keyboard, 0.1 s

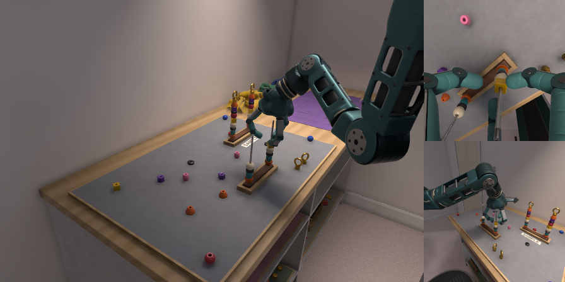R 174 396 813, -11 99 4, 93 12 -34, 35, tips 0 -26 137, 22 13 137, -22 13 137. Base. Camera 510, 1 44 90, 100 -2 0

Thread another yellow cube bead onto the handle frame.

> a20 r5 w6 q2
